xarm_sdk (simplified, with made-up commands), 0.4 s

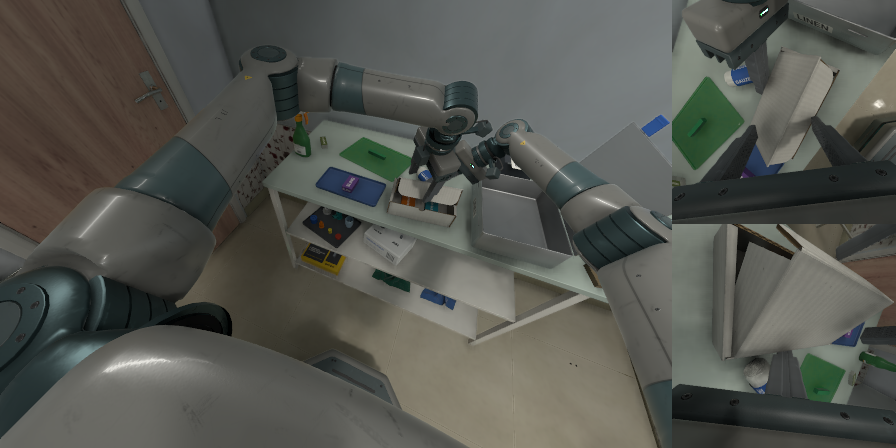R 778 -14 751, -7 61 -79, -9 78 62, 0. L 680 8 828, 30 3 -95, -74 -62 -25, 89. Base. Camera 125 31 1268, 57 25 -78, 41 -91 0
right.set_servo_cartesian([778.1, -14.3, 751.2, 141.8, 0.2, -173.6])
right.set_gripper_position(0)
left.set_servo_cartesian([679.7, 8.5, 828.3, -165.1, -9.5, -52.8])
left.set_gripper_position(594)
base.move(0.0, 0.0, 0.0)

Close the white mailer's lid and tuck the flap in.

right.set_servo_cartesian([777.1, -13.9, 750.2, 141.8, -0.1, -173.3])
left.set_servo_cartesian([687.6, 7.6, 810.4, -174.3, -3.7, -51.6])
left.set_gripper_position(591)
base.move(0.1, 0.0, 0.0)
